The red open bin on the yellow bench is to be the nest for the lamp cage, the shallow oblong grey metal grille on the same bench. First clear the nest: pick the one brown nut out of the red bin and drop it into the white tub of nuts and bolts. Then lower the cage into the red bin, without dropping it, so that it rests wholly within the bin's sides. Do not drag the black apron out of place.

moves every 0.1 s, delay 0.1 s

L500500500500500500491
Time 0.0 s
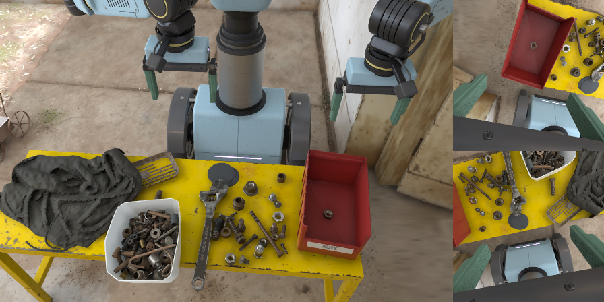C548 R476624398500600500400500509110e420586446 L567630387500600499400500509110e614584445

R491497503e490494504 L499511498
R476493508e476489510 L497527495500500500479
R462490512e465484517 L496541493
R456489514e461484522 L495548492500499500467
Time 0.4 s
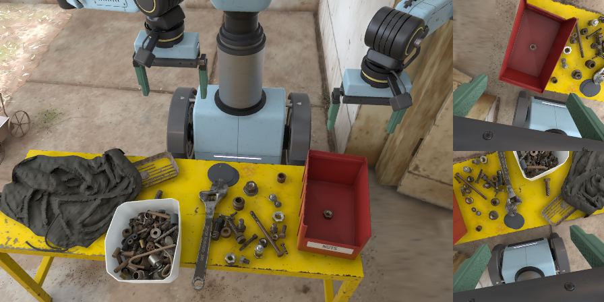C548 R467621401500600500400500509110e411581450 L566640385500600500400500509098e612588444

R454488515e463487524 L496552492
R454487515e466493525 L496551492500500500482
R457488514 L497552493500500500500
R465490512 L497552495499499501489
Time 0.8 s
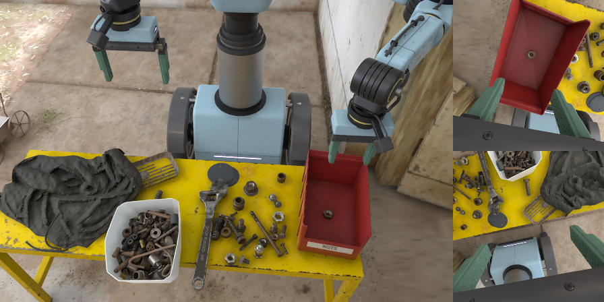C548 R447616407501600499400501509110e396578460 L564662382500600500400500508065e607598442

R478495508 L498553496
R491497503 L498552497500499500492e484521499
L498547498
L499539499
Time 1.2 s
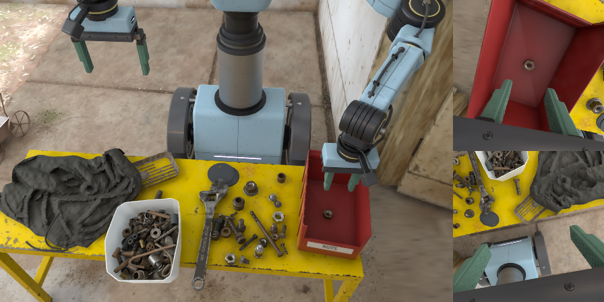C548 R441614409500600500400501509110e392577464 L564684381500600501400500507046e600608441

R500501500 L500525500
L500510499
hold
L500500500
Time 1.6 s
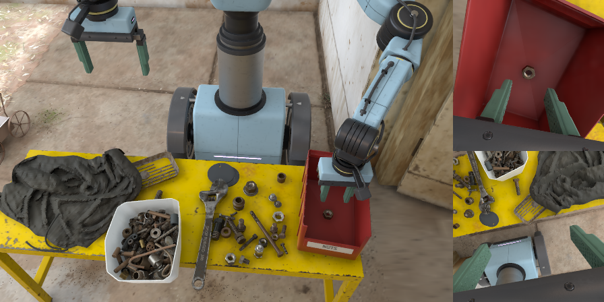C548 R441614409500600500400500509110e392577464 L564691380500600500400500507046e598611441

hold
L500509501
L500523501
L500532501
L500534501
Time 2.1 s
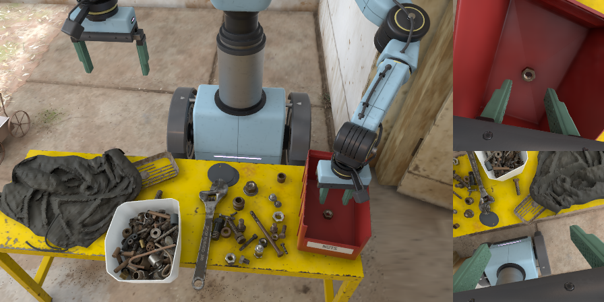C548 R441614409500600500400500509110e392577464 L564699381500600501400500507046e594616442

L500530501
L500525501
L500516500
L500507500
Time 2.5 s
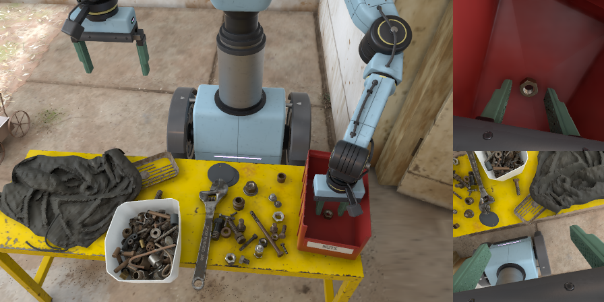C548 R441614409500600500400500509110e392577464 L564710381500600501400500507046e588621443

hold
L500500500500500500460
L501500500500500500460
L500500500500500500461
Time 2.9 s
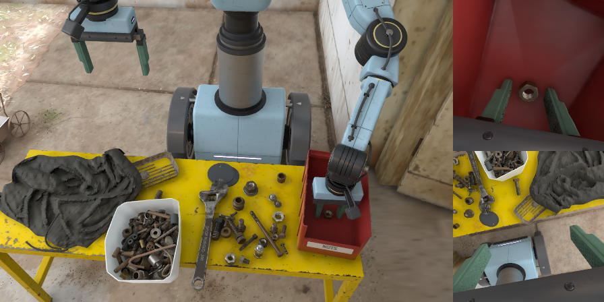C548 R441614409500600500400500509110e392577464 L564711381500600500400500507032e588621443

hold
hold
hold
L500481499
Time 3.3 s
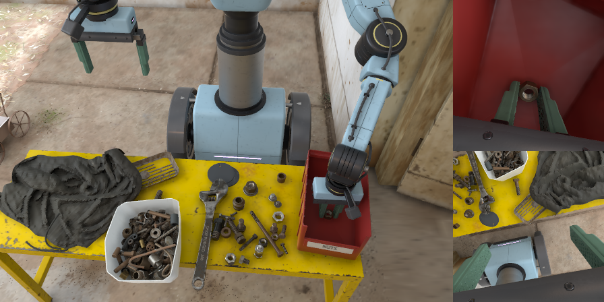C548 R441614409500600500400500509110e392577464 L563710381500600501400500507026e588621443

L500461499499500500500e526477496
L500449499497502501500
L499446499496504502500
L495444497493506503500
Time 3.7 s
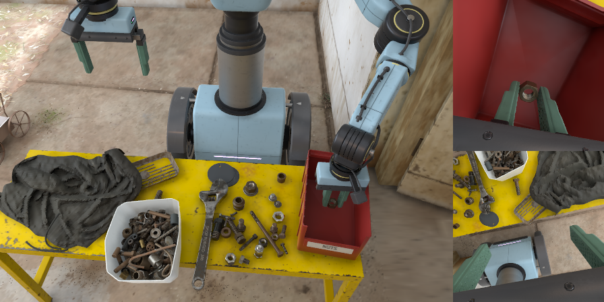C548 R441614409500600500400500509110e392577464 L563691381499600496401499510026e601611443

L488446497490507504500
L471460496488508505500
L455474494488509505500e496492495
L446489494489509504500e483498490
